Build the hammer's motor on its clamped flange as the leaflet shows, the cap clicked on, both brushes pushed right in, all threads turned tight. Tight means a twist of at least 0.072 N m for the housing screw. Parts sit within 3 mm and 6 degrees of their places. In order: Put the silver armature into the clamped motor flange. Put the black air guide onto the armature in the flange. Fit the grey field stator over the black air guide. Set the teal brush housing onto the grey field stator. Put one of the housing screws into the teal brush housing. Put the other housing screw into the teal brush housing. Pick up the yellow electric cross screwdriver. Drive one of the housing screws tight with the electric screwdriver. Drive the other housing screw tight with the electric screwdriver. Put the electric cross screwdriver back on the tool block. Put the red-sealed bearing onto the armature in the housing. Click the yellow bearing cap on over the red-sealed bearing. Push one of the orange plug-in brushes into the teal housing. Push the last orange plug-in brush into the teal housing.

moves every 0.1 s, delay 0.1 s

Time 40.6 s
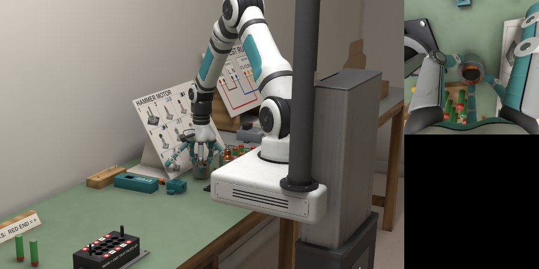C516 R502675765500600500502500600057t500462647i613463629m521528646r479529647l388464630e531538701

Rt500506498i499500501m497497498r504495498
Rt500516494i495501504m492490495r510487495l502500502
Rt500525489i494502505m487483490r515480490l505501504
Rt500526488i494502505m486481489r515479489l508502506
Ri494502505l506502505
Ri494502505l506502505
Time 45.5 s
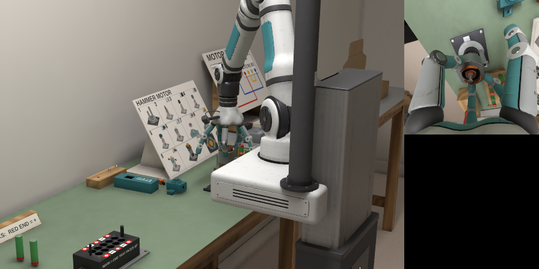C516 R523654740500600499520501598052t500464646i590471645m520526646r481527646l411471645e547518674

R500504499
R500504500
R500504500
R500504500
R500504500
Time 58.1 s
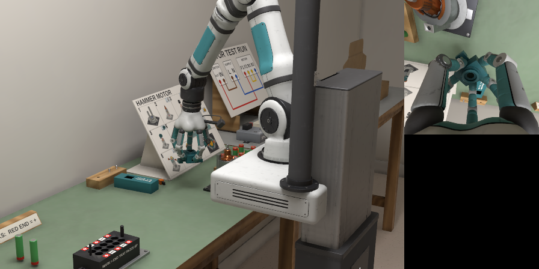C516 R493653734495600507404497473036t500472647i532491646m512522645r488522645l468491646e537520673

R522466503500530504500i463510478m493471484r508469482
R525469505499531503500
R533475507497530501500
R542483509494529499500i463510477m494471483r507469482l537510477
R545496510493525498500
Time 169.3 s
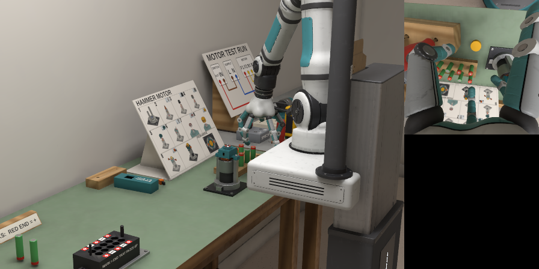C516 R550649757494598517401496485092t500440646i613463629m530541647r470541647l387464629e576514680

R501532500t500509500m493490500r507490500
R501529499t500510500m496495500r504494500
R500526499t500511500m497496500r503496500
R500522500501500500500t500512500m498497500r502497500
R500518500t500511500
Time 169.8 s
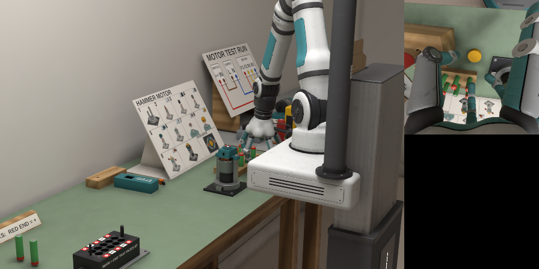C516 R550666757494598517401497485064t500455646i613463629m522530647r478530647l387464629e571518695

R501512499t500508497i499501501m494492497r506492497l501500501
R501505499t500501500i500501500m499499500r501499500l499500500
R501501499t500501500
Rt500509498i499500501m496494498r504494498l502501502
Rt500499501i500499499m501502501r499502501l501500500
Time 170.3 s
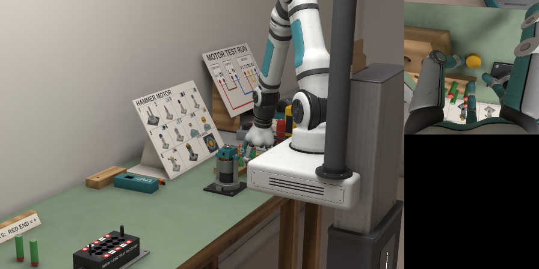C516 R550672757494598518401497485051t500464646i612464630m519526646r481526646l387463629e569521700

Rt500500501
Rr497504501
hold
Ri502500498m501501500l500500501
hold
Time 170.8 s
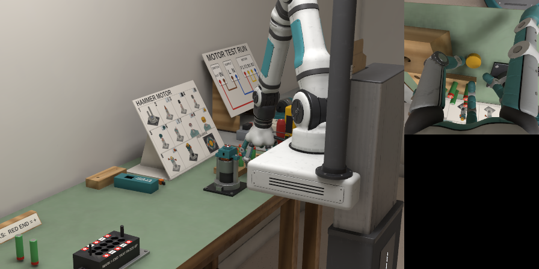C516 R550672757494598518401497485051t500466647i609464633m519527647r480527646l388464629e569521700

Ri502500498l500500501
Ri505498495
hold
R500501500498500499500
R500505501495500498500l499500499
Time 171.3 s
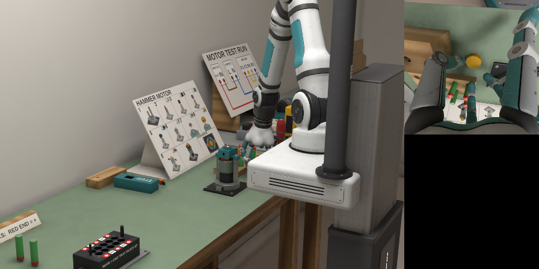C516 R550672757494598518401497485052t500466647i608465633m520528647r480527646l388464630e569521700

R499511503491500497500i502499498
R499517503488500496500
R499520503489500496500l498499498
R500519501494500498500i504499496
R501514500
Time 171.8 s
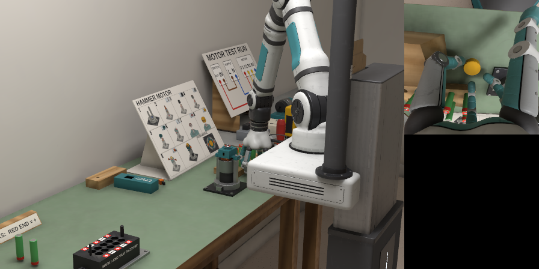C516 R549679758500600502401500485052t500466647i609464633m520528647r480527646l389464631e565527711

R501506499500500500500l499500499
hold
hold
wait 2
Rt500503500m498497500r501498500
Rt500505500m497495500r503496500
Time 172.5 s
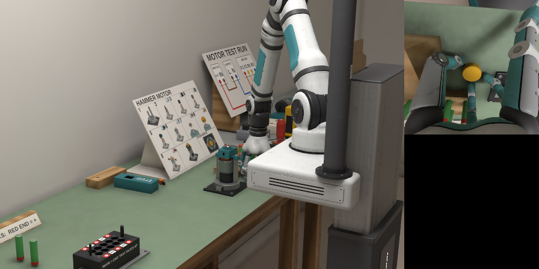C516 R549683758501600500401501485052t500466647i609464633m520528647r480527646l387464629e564529714

Rt500505500
Rt500505500m497495500r503496500
Rt500505500m496495500r503496500
Rt500505500
Rt500505500m496495500r503496500
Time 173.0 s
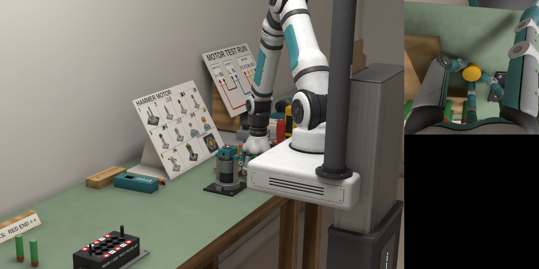C516 R549683758500600500401501485037t500474647i609464633m516521647r484522646l387464629e564529714

Rt500503498m498497498r501498499
Rt500515492i502500498m491488493r508489494l504501503
Rt500525484i499501501m486480486r514482487l506502505
Rt500530481i496501503m483476483r517478484l506502505
Rt500528482i495501504m484477483r516479485l506502505
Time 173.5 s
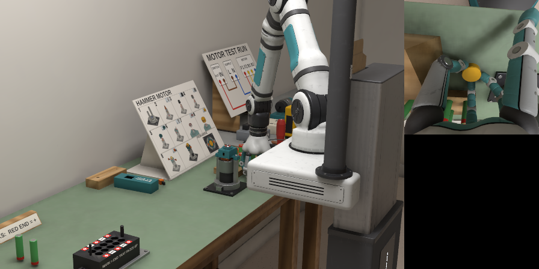C516 R549683758500600500401501485033t500477645i607466635m515520647r485520646l391465632e564529714

Rt500521488i495501504m486482488r512484490l506502505
Rt500519489i497501502m487483489r512485491l506502505
Rl506502504
R500495499l506502504
R498486498i498501501r512485490l507502504
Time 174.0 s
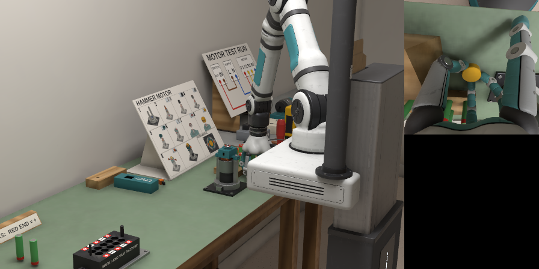C516 R549683758501600500401501485033t500477645i600467640m515520647r485520646l399468639e564529714

R495475496501500501500i497501502l507502504
R493464494i496501502l507502504
R491456492502500501500i496501502l506502503
R489451492502500501500t500521488m486482488r513484489
R488449491502500501500t500524486i497501502m484480486r515482488l503501501
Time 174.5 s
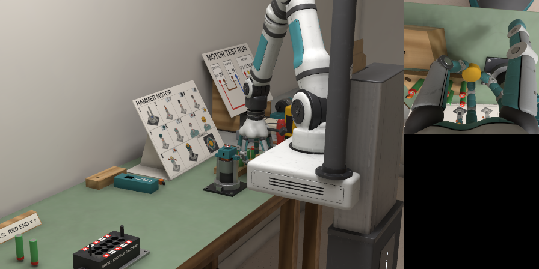C516 R546665755499600503401500485033t500477645i595469642m515520647r485520646l409470644e567521701

R487449490502500501500t500526484i496501502m483478484r516480486
R484452488502500502500t500527482m482477482r517479484
R479457485i498501501
R473469482i499501500m482477483
R466490478497500499500
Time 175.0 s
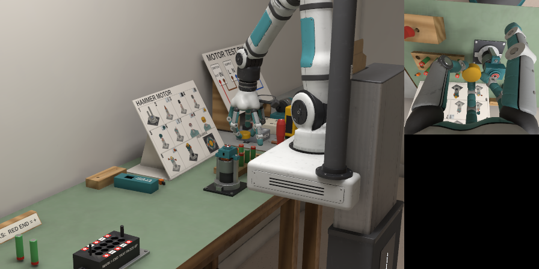C516 R536640748497600507401498485032t500477645i591470644m514520646r485520646l411471645e576514677

R466507479495500498500t500527483i498501500
R475515485495500498500
R486513491496500499500
R495507496t500526484i500500501m483478483r517480485
Rt500520489i499500501m486482487r514484489l501500501
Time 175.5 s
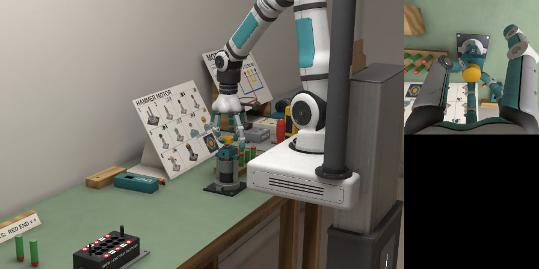C516 R523644740501600500401501485032t500477645i589471645m514520646r485520646l411471645e571515679

Rt500518490m487483489r514486490
Ri499500500
Rt500519490
hold
R501500500
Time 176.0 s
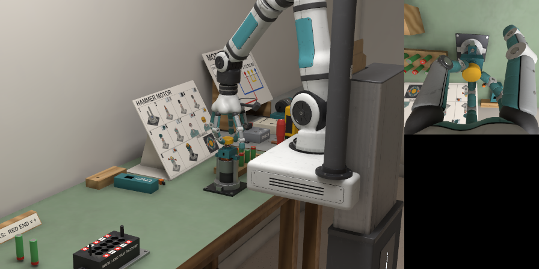C516 R523644740500600500401500485033t500476646i588471645m515519647r486520646l412471646e571515679

R501501500499500501500
R502503500498500502500
R502505500m485484488r513485490l499500499
R501506500
R500506500
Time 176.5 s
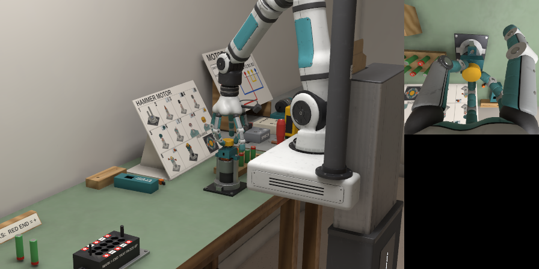C516 R523646740498600498401498486033t500476646i588471645m515519646r486520646l412471646e570515680

R500505500
R501505500
R501505500
R501505500t500521489m485483488
R501506500t500524486i501500500m484481486r515483488
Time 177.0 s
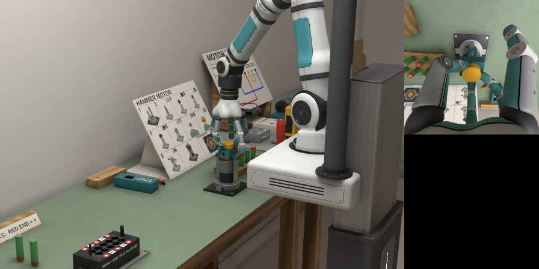C516 R523648740498600498401498485033t500476646i588471645m514520646r485520646l411471645e569515682

R501508500t500526484m482479484r517481486
R501509500t500528483m481478483r517480485
R501509500t500528482m483477484r515479486
R501510500
hold
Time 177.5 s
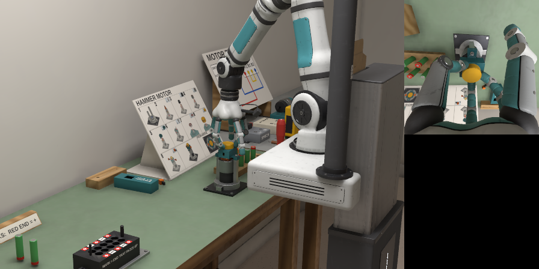C516 R523649740498600498401498485032t500477645i589471645m515519646r485520645l411471645e569515683

hold
R500505500
R501502500
R501499500
R500496500t500522488m486482489r512484490
Rt500508497m495493497r504494497
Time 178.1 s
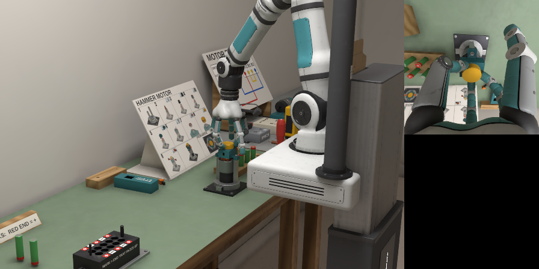C516 R523648740498600498401498485032t500477645i589471645m515519647r485520646l411471645e569516682

Rt500500499m500500499r500500499
R501497500t500500499m500500499
Rt500500499m500500499r500500499
Rt500500499m500500499r500500499
Rt500498500m501502500r499502500
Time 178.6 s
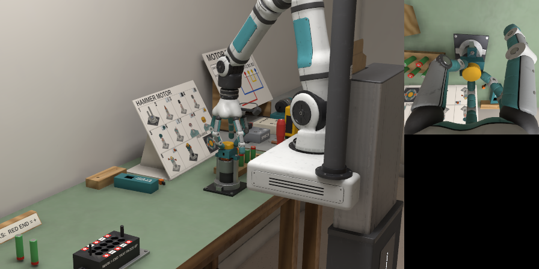C516 R523648740498600498401498485037t500474646i589471645m516521647r484521645l411471645e569515682

Rt500495500i508497496m504505500r497505501l492497496
Rt500493501i513496492m503506500r497505501l487496492
Rt500496501i513496492m502504500l487496492
Rt500498501i513496491l487496491
Ri512496491l491497493
Rl493497495
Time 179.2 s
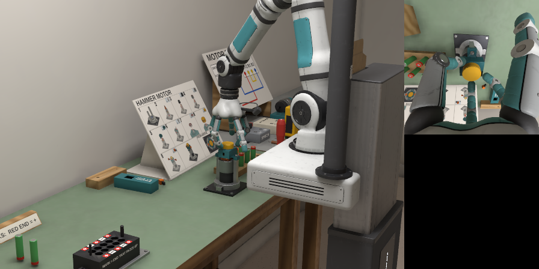C516 R523648740498600498401498485049t500468647i605466636m519526647r481526646l396466636e569515682

Ri506498495l495498496
Rl496499497
R501498500l497499497
R501489500l497499498
R501479502501503500500t500502500m499499500r501499500
R502479511502512500500t500506500m497496500r503496500
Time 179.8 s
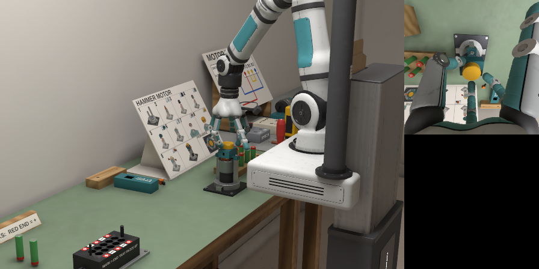C516 R523646740498600498401498485049t500468647i613463629m519526647r481526646l388464630e570515681

R504485520503523501500t500509500m495493500r505494500
R505492525503529502500t500511500m493491500r506492500
R505496527503530502500t500506500m495494500r506491500
R505499526503530502500t500505500m497496500r503496500
R505499526503530503500m498497500r503496500
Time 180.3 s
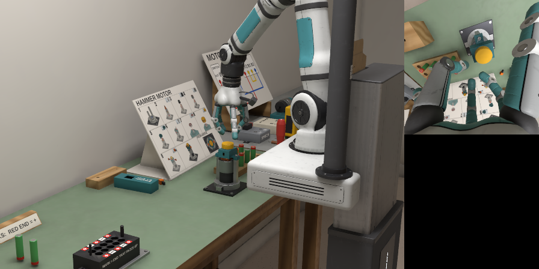C516 R525639750497600504403496525029t500479647i613463629m513519647r486519647l387463629e572515680

R505500526503530503500t500508496i499500501m496494497r503496497l501501501
R505499527503530504500t500501500i500500499m499498500r501499500l500501500
R505500526503531504500r501499500l500500499
R505499526503531505500l499499499
R505500526503530505500i504499497
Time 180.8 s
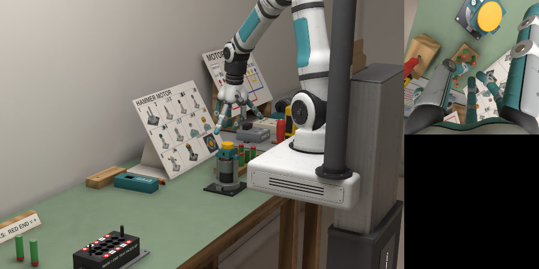C516 R527639765495599511433488573020t500483646i611464631m511515646r489515646l388464630e570516686

R505499526503530505500i504499496
R505500526503530506500
R505499526503530507500i501499499
R505499526502529507500
R505499526502529508500
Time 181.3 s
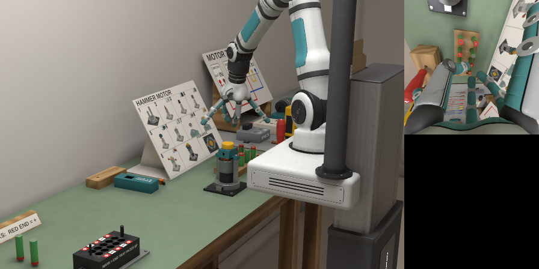C516 R529639779493598519484480597021t500482647i613463629m511515647r489515646l387463629e569518692

R505500526502530508500
R506500525502530508500
R505499526502529509500
R505499525502529510500
R505501525502529510500
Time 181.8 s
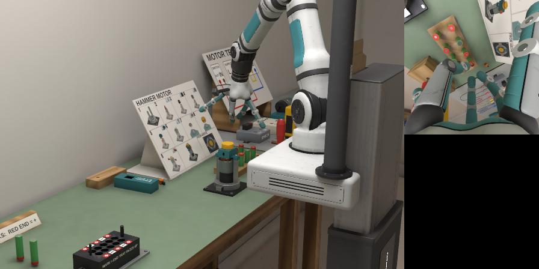C516 R531639794491596526540479589021t500482647i613463629m511515647r489515646l387463629e568520699

R505504526501529510500
R505509526500529510500
R505513526500529510500
R504519526500528510500
R505524526499528510500
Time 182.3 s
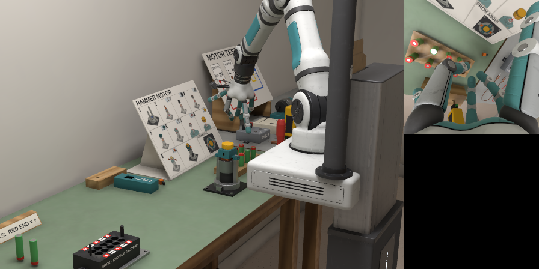C516 R533643808489594533584491554021t500482647i613463629m511515647r489515646l387463629e567525709

R505528526498529510500
R505529526498529510500
R505530525499529510500
R505530525499529510500
R505529525499528510500
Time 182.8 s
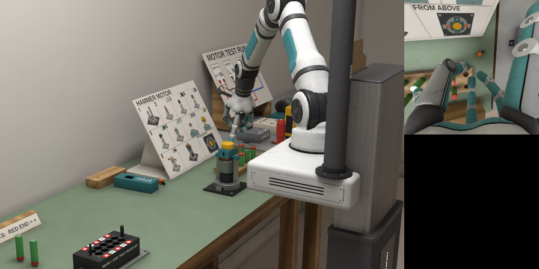C516 R536658823490593535600509503021t500482647i613463629m511515647r489515646l387463629e564536724

R504527524499526510500
R503521518499520508500
R503514512500514505500
R502506505500508503500
hold
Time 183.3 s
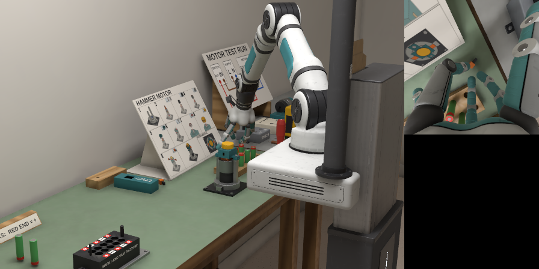C516 R537671835491593536590523462021t500482647i613463629m511515647r489515646l387463629e563548735

R500498499
hold
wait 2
R500498498
hold
R500498498
